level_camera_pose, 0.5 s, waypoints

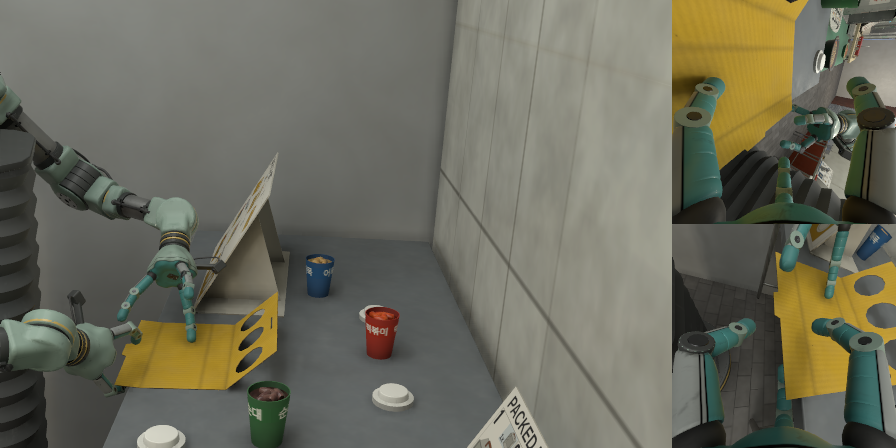R -345 656 1276, 22 52 83, 95 6 -29, 72, tips 0 -44 146, 38 22 147, -38 22 147. L -274 611 1371, 9 54 -84, 54 -74 -41, 142, tips 0 82 147, 69 -39 148, -71 -41 147. Base. Camera 683, 2 29 96, 100 -6 0
R414664569522552583595506471072t500500500i500500500m500500500 L432653593509554416554426459142t500500500i500500500m500500500 B500500500

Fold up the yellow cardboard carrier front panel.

R417656569523555580589521460072 L431654593508553416554427459142i513487492m501500500
